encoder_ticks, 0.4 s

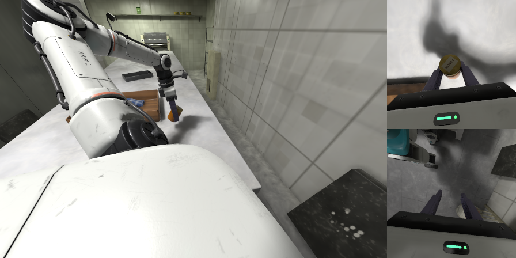R joints 112 70 -91 131 109 -100 -28, 320 -275 130, 0 0 -100, 100 0 0, 61. L joints 38 132 -70 96 127 -62 -39, 184 664 78, 13 0 -99, -1 -100 0, 52. Torso joints 400. Base. Head 72 38. Camera 97 82 442, 24 75 -62, 95 -31 0
3322,2847,1012,3534,3283,911,1726,61,2486,3550,1254,3141,3490,1347,1604,52,400,0,0,2048,2867,2480

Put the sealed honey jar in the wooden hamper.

3322,2847,1012,3534,3283,912,1725,61,2602,3597,1166,3169,3529,1418,1561,42,400,0,0,2048,2867,2480
